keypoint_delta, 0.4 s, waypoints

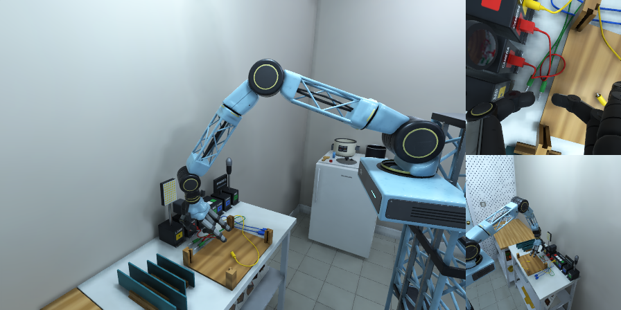R -140 630 965, 9 97 23, 94 -1 -33, 28, tips 0 -27 158, 30 124 157, 0 24 160, -30 125 157. Camera 710, 0 28 96, 100 -1 0

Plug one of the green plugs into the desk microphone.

R493540498515501496510493511t500500500i500500500m500500500r500500500
